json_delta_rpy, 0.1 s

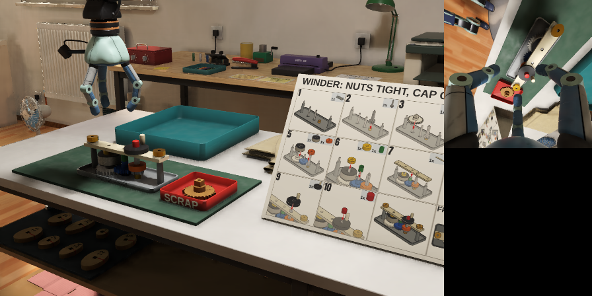R 445 -13 193, -1 0 -100, 100 -2 -1, 70, tips 0 -43 146, 37 21 147, -38 21 146. Base. Camera -369 -826 460, 80 52 -31, 54 -84 -1

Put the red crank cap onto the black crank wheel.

{"done": true}
